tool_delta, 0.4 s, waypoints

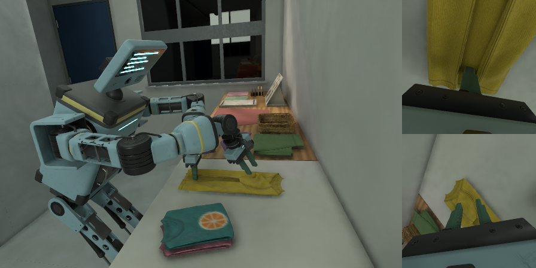R 156 427 850, 46 88 13, -63 43 -65, 31. L -65 540 1015, 0 100 0, -22 0 -98, 0. Base. Camera 556, -2 31 95, 100 7 0

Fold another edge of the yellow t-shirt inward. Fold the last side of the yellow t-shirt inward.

L500499503501501500501 B500500500
